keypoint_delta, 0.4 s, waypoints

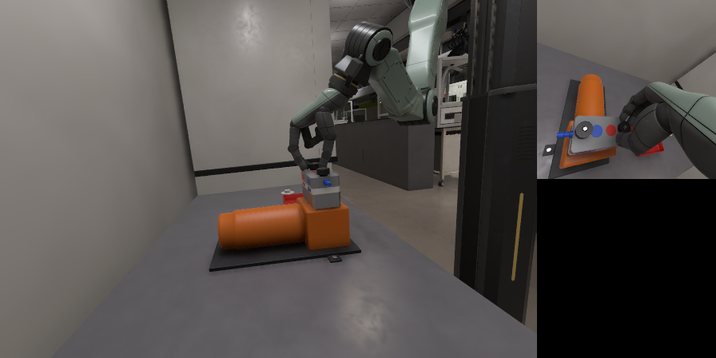R 98 78 565, 0 100 -1, -87 0 49, 24, tips 19 34 148, 31 77 150, 8 77 150, -14 50 68. Camera 260, -2 19 98, 100 10 0

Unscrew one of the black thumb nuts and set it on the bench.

R499499499486500512518500491t501514496i499493498m500493498r500498509
